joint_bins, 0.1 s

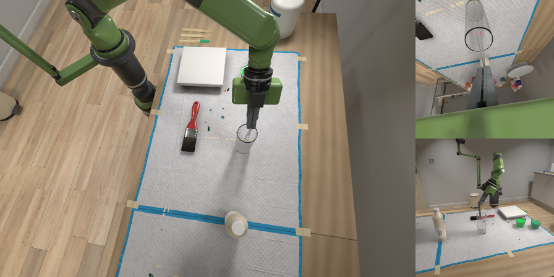R joints -27 55 57 -54 70 64, 583 169 969, 40 -34 -85, 65 76 0, 1. Camera 692 -13 1466, -30 13 -94, 60 80 -8

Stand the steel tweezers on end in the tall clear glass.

128 132 131 127 121 135 0
